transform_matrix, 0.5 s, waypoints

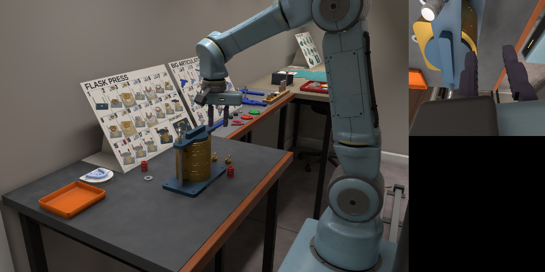R 452 -27 178, 0 0 -100, -94 -35 0, 29. Camera 4 786 483, 47 -81 -35, -86 -51 0
matrix: 0.347 -0.938 0.003 0.452 -0.938 -0.347 0.001 -0.027 0.000 -0.003 -1.000 0.178; gripper: 0.029

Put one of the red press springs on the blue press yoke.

matrix: 0.899 -0.437 -0.003 0.417 -0.437 -0.899 -0.003 -0.047 -0.001 0.004 -1.000 0.098
